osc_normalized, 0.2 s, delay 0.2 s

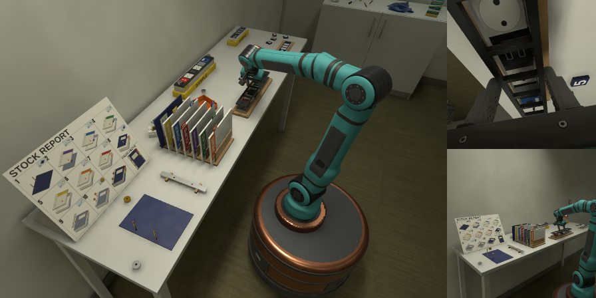R 433 -352 70, -5 -44 -90, 99 -11 0, 57. Camera 184 938 873, 22 -68 -70, -95 -31 1

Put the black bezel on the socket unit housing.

[-0.003, 0.001, -0.025, 0.000, 0.000, 0.000, 0.14]
